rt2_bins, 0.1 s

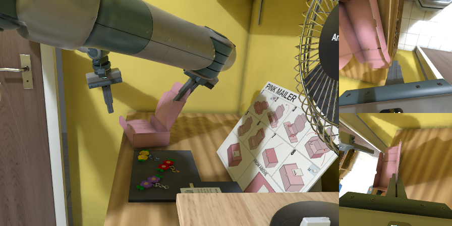R 763 5 153, -17 58 -80, 76 -44 -48, 2. L 639 257 85, 25 7 -97, -85 49 -18, 0. Base. Camera -41 -614 416, 74 60 -30, 64 -76 5

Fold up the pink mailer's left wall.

0 126 128 128 128 128 128 255 128 128 128 128 128 128 255 128 128 128
